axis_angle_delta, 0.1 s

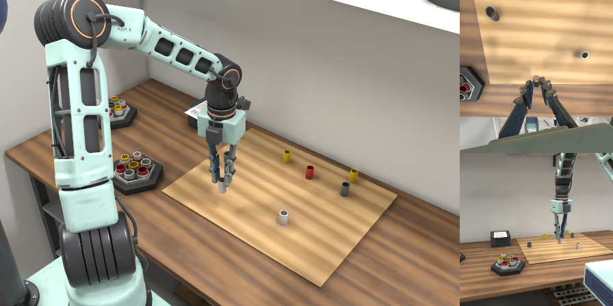R 452 100 127, 0 0 -100, 28 -96 0, 20. Base. Camera -261 -518 907, 61 51 -60, 65 -76 1

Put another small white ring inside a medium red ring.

position: -1.5 5.3 0.1; rotation: 0.01 0.06 1.00 8.5; gripper: 1.6
base: 0.0 0.0 0.0
